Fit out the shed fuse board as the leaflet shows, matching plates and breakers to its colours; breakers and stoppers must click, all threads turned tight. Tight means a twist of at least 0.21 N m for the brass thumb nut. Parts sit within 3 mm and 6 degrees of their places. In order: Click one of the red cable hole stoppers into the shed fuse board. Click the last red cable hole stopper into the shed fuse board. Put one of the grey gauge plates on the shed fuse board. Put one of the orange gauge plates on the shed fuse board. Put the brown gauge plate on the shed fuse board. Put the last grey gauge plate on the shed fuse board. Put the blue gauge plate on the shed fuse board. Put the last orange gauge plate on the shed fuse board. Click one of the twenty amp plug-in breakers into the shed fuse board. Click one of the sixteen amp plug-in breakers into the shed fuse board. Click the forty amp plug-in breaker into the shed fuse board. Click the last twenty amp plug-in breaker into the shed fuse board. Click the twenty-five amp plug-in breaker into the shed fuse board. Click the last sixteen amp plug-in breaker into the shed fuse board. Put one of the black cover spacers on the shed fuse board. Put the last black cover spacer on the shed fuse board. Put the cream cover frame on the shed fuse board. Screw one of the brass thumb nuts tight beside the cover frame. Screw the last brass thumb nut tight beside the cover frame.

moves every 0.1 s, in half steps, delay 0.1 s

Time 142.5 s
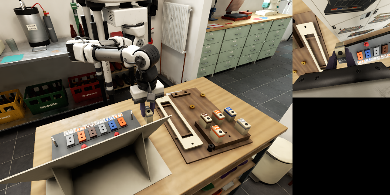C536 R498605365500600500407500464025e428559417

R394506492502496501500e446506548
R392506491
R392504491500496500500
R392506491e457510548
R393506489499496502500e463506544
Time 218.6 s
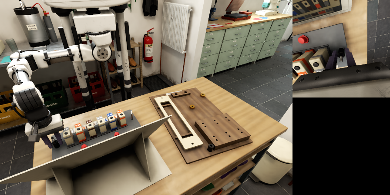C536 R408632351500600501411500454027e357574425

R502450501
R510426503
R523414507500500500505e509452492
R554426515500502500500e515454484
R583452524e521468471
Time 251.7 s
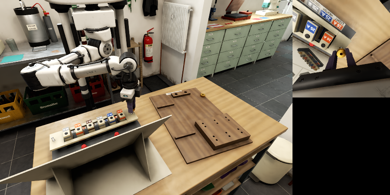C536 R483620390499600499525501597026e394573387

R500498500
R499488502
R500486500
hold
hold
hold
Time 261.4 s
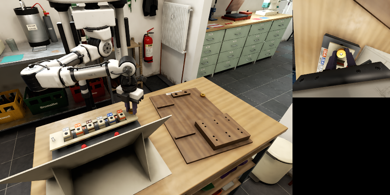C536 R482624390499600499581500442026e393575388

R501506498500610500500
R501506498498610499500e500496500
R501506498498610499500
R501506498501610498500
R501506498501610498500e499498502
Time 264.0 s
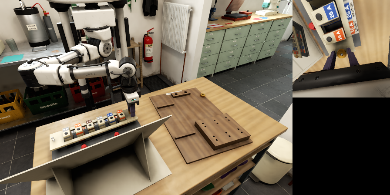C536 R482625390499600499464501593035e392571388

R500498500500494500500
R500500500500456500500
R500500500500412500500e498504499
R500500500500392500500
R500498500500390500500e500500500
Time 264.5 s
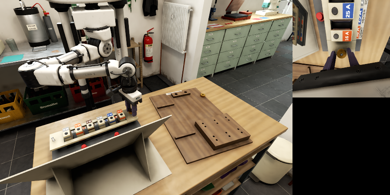C536 R482625390500600499428501570035e392571389

R500500500500390500500
R500500500499390502500
R500500500499390502500e502502499
R501500498500390500500
R500500500502390501500
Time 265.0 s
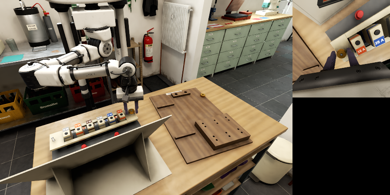C536 R482624390500600499403500474035e392573388

R500500500499390502500e502502499
R500500500499388502500
R500500500500388500500e500500500
R502500501500390500500
R500500500500390500500e502502501
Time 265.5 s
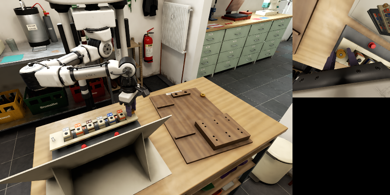C536 R483624390500600499473499404035e393574388

R500498500500390500500
R499502502500390500500
R499502502499390502500e501504498
R500500500500390500500
R500498500500388500500e500500500
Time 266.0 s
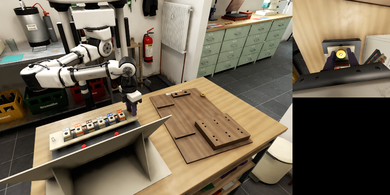C536 R483624390499600500569500427035e393575388

R500498500500388500500
R500500500500390500500e500498500
R500500500500390500500
R498500499498390499500
R500500500500390500500e500502500
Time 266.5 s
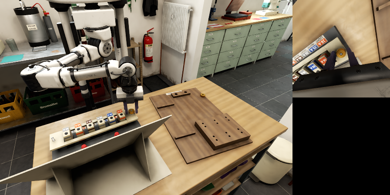C536 R483624390500600500598500522035e393575388

R500500500500390500500
R500500500500390500500
R498500499500390500500e496500501
R500500500500396500500
R500498500500434500500
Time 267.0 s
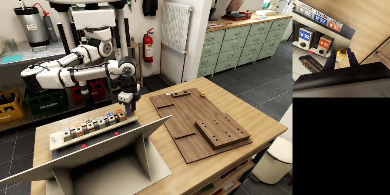C536 R482624390500600499523501597035e393576388

hold
hold
R500502500500500500465
hold
hold
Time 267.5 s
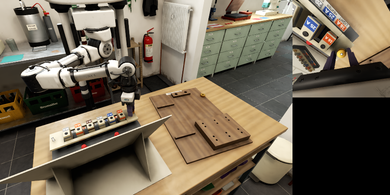C536 R482624390500600499513501599034e393576388

hold
hold
hold
R501500498500546500500
R501500498500592500500e500494500
R501500498500610500500
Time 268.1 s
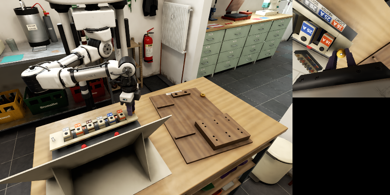C536 R482624390500600500535500594026e393577388

R501500498500612500500
R501500498500614500500e500494500
R501500498500612500500
R501500498500612500500
R501500498500612500500e500494500
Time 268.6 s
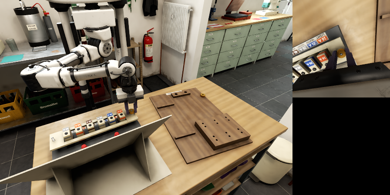C536 R482624390500600500598500518026e393575388

R501500498500612500500
R501500498500612500500
R501500498500612500500e500494500
R501500498500612500500
R501500498500612500500
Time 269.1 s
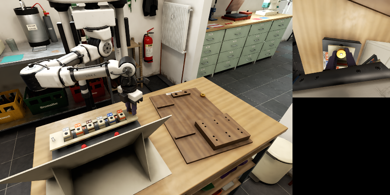C536 R482624390500600500566500425026e393574388

R501500498500612500500e500494500
R501500498500612500500
R501500498500612500500
R501500498500612500500e498496499
R501500498500610500500
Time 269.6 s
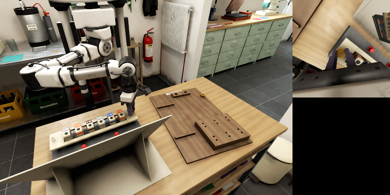C536 R482624390500600500458500409026e393573388

R501500498500610500500
R501500498498610499500
R501500498500612500500e500494500
R501500498500612500500
R501500498498610499500
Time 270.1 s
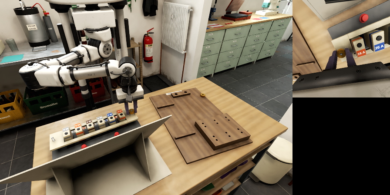C536 R482624390500600500402499479026e393573388

R501500498498610499500e498490499
R501500498500612500500
R501500498500612500500
R501500498498610499500e496494501
R501500498498602499500
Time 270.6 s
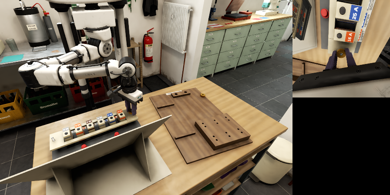C536 R482624390500600500432500573026e392572388

R501500498500566500500
hold
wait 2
R501500498498500499510
R501500498498500499509
hold
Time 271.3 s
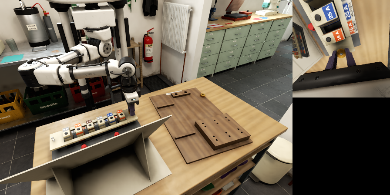C536 R482624390500600500466500594026e392571389

hold
hold
hold
R500500500500474500500
R500500500500430500500e500500500
R500500500500400500500
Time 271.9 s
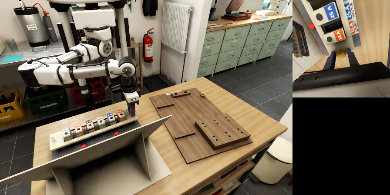C536 R482624390500600499459501591035e392571389

R500500500499390502500e501500498
R500500500499390502500
R500500500500390500500
R500500500502390501500e498502499
R500500500499388502500
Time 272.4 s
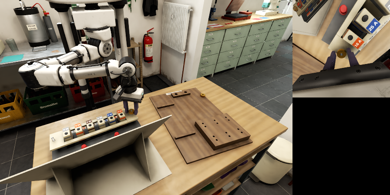C536 R482624389500600499401500516035e392573389

R502500501500388500500
R502500501500390500500e500502500
R500500500500390500500
R500500500499390502500
R500502500499390502500
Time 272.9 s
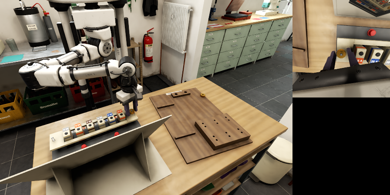C536 R483624390500600499436500423035e392573388

R500500500500388500500e500500500
R500500500500388500500
R500498500500390500500
R500500500500390500500e502500501
R500500500500390500500
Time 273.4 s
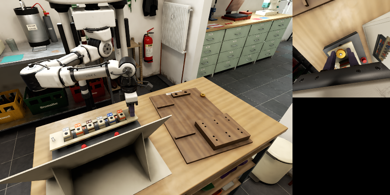C536 R483624390500600500533500406035e393575388

R499500502500390500500
R499502502500388500500e500502500
R500500500498388499500
R500500500498390499500
R500500500500390500500e500500500
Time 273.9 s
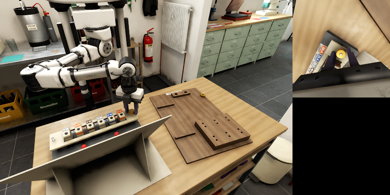C536 R483624390500600499598500481035e393575388

R498500499499390502500
R498500499499390502500
R500500500500388500500e500504500
R500500500500388500500
R500500500500390500500e500500500
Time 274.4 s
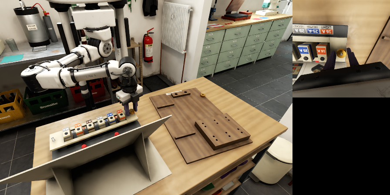C536 R482624390500600499566501575035e393576388

R500500500500414500500
R500500500500458500500
hold
R500500500
R500500500500500500465
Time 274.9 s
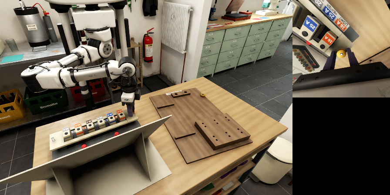C536 R482624390500600499512501599035e393576388

hold
hold
hold
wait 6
R501500498500546500500
R501500498500592500500e500496500
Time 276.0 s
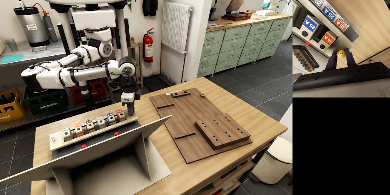C536 R482624390500600499512501599026e393576388

R501500498500610500500
R501500498500612500500e500496500
R501500498500612500500
R501500498500612500500e498494499
R501500498500612500500
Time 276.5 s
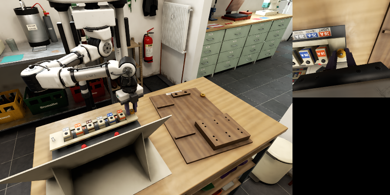C536 R482624390499600500588501548026e393576388

R501500498500612500500
R501500498498612499500e500496500
R501500498498612499500
R501500498501612498500e499494502
R501500498501612498500
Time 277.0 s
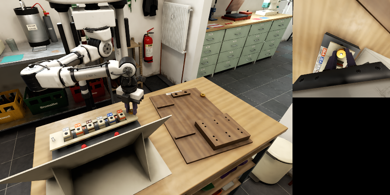C536 R482624390499600499586500449026e393575388

R501500498498612499500
R501500498498612499500e500496500
R501500498498610499500
R501500498498610499500e500494500
R501500496498612499500
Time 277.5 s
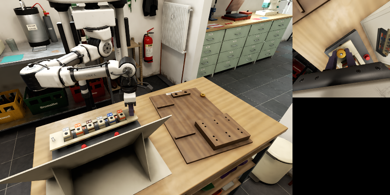C536 R482624390499600500499500400026e393574388

R501500496498612499500e498494499
R501500496498610499500
R501500496498610499500
R501500496498612499500e500494500
R501500496498612499500
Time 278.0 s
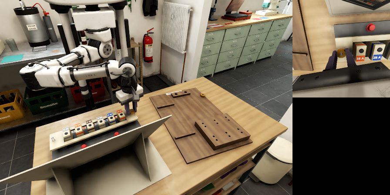C536 R482625390500600500414500450026e393574388

R501500496498610499500e500488500
R501500498498610499500
R501500498500612500500
R501500498500612500500
R501500498500610500500e500490500
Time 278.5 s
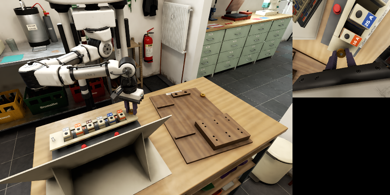C536 R482625390500600500413500549026e392572388

R501500498500602500500
R501500498500566500500
hold
hold
hold
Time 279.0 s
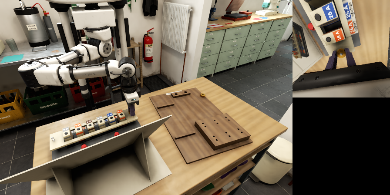C536 R482625390500600500465500594026e392571389

R501500498500500500510
R501500498500500500509
hold
hold
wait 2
R500500500500474500500
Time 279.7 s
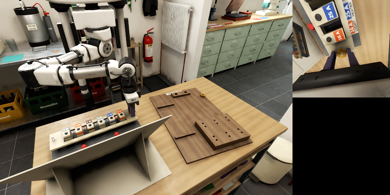C536 R482625390500600500466500594035e392571389

R500500500500430500500
R500500500500400500500e498498499
R500500500500390500500
R500500500500390500500
R500500500500390500500e500502500
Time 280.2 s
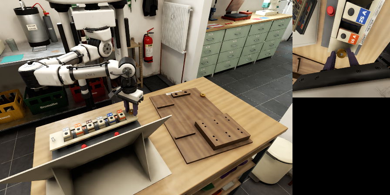C536 R482625390500600500411500545035e392572389

R500500500498390499500
R500500500498388499500
R500500500499388502500
R501500498499390502500e501500498
R500500500500390500500
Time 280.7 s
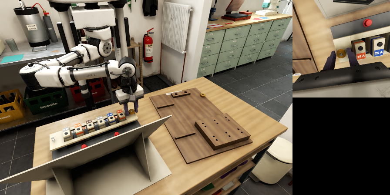C536 R482625389500600499416499446035e392574389

R500500500500390500500e502500501
R500500500499390502500
R501502502499388502500
R499502502500388500500
R500498500500390500500e500500500
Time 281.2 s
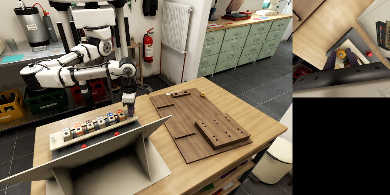C536 R483625390500600499514499401035e393575388

R500498500500390500500
R500500500500390500500e500498500
R500500500500390500500
R500500500500388500500
R500500500500388500500e500500500
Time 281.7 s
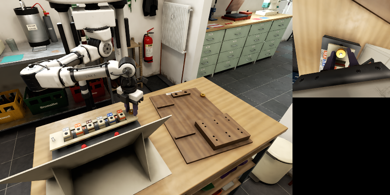C536 R483625390500600500588500452035e393575388

R500500500500390500500
R500500500498390499500
R500500500498390499500e502500501
R498500499499390502500
R498500499499388502500
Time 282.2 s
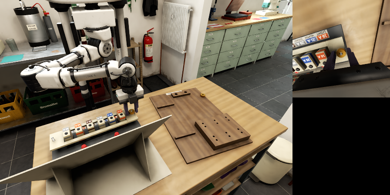C536 R482624390500600499586501551035e393576388

R500502500500388500500e502504501
R500500500500390500500
R500500500500414500500
R500500500500458500500
hold
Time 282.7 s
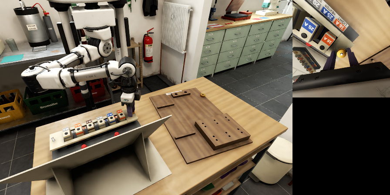C536 R482625390500600499514501599035e393576388

hold
R500500500500500500465
hold
hold
hold
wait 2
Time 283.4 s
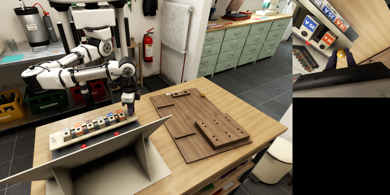C536 R482625390500600499512501599027e393577388

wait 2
R501500498500546500500e498492499
R501500498500592500500
R501500498500612500500
R501500498500612500500e498496499
R501500498500612500500
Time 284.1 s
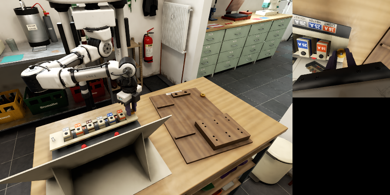C536 R482625390499600500576501565027e393576388

R501500498500612500500
R501500498500612500500e500496500
R501500498498612499500
R501500498498612499500
R501500498500612500500e500498500
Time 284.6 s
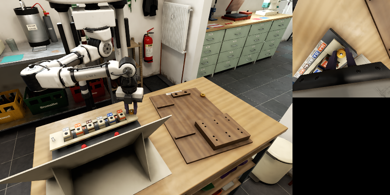C536 R482625390499600499597500477027e393575388

R501500498501612498500
R502500499498612499500e502494499
R502500499500612500500
R502500499501610498500e502496501
R501500498501610498500
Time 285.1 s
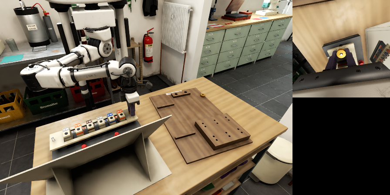C536 R482625390499600500529500404027e393575388

R501500496498612499500
R501500496498612499500e500496500
R501500496498610499500
R501500496498610499500e498492499
R501500496498612499500
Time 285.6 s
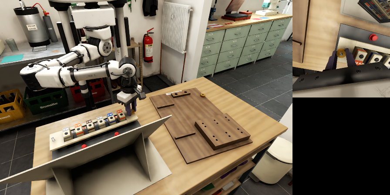C536 R482625390499600500433499426027e393574388

R501500496498612499500
R501500496498610499500e496496501
R501500496498610499500
R501500496498612499500e496490501
R499500496498612499500
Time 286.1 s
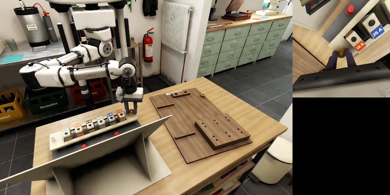C536 R482625390500600500402500519027e392573388

R499500498498612499500
R499500498500612500500e502496501
R501500498500604500500
R501500498498564499500
R499500498498524499500
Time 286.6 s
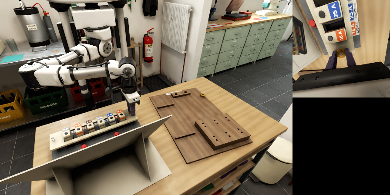C536 R482625390500600500461500592027e392572389

hold
hold
R499500498500498500510
R499500498500498500509
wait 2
R500500500498492499500
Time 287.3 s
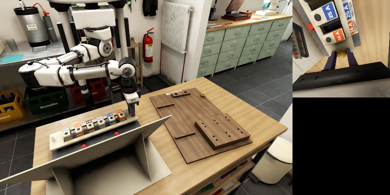C536 R482625390500600500465500594036e392572389

R502500501498454499500
R500500500500412500500e500498500
R500500500500392500500
R500500500499390502500
R500500500499390502500e502498499
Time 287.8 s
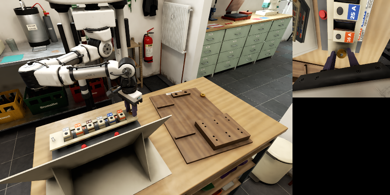C536 R482625390500600499422501562036e392573389

R500500500500390500500
R500500500500388500500
R502500501500388500500e504502499
R502500501499390502500
R500500500499390502500
